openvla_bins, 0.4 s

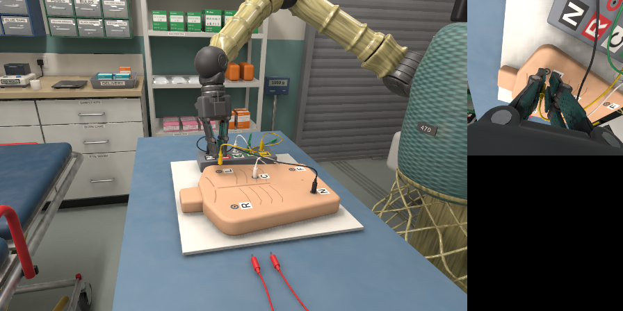R -43 -14 822, 7 99 16, 93 -12 35, 10. Base. Camera 435, 3 -92 -40

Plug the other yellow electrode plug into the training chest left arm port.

126 130 135 127 128 128 0 128 128 128
